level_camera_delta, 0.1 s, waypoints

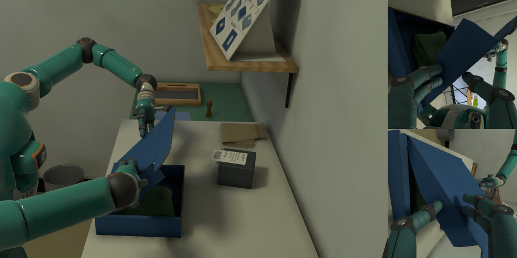R -132 599 935, 0 47 88, -19 -87 46, 33, tips 0 -25 146, 12 25 147, -12 24 146. L -129 607 1195, 6 42 -91, -18 -89 -42, 32, tips 0 25 145, 12 -25 147, -12 -24 147. Base. Camera 765, 2 43 90, 100 -4 0

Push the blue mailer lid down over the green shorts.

R514517501500506511499t500500499i500500500m500500500 L513516499500499510501t500500500i500500500m500500500 B500500500
